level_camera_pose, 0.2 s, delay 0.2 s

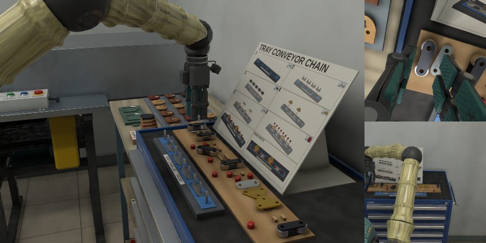R 40 374 1081, 0 100 -1, 29 -1 -96, 34. Camera 1400, 0 35 94, 100 1 0
R510594520500600499529499404034

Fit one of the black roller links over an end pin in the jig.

R510594520500600500529500404034
